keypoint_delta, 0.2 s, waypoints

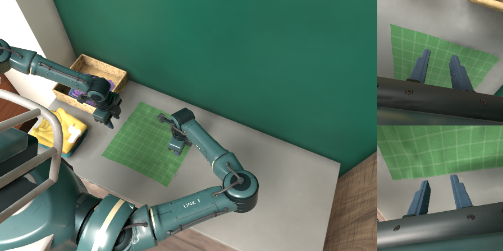R 15 1038 476, -2 100 0, 38 1 92, 35. L -238 1031 580, 5 100 1, 40 -3 92, 34. Base. Camera 1911, 4 88 48, 100 -5 0

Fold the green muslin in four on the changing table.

R513549508499501500498501501 L528554515492501498487499500 B500501500
